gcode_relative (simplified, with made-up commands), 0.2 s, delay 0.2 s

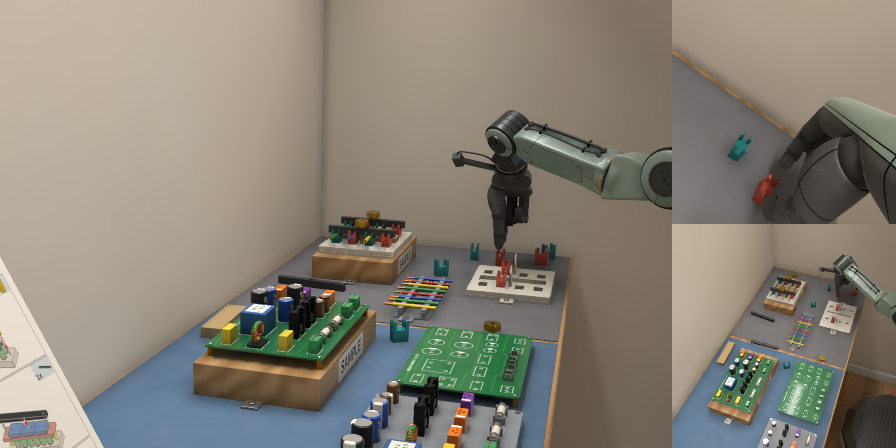R 521 -354 911, 0 -1 -100, -1 -100 1, 20, tips 19 29 149, 20 84 151, 8 52 89, -14 48 80. Base. Camera 300 1483 1320, 29 -93 -21, -95 -31 2

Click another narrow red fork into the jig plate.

G91 G1 X-0.1 Y-0.6 Z-14.4 A0.0 B0.0 C-0.3 S19.7
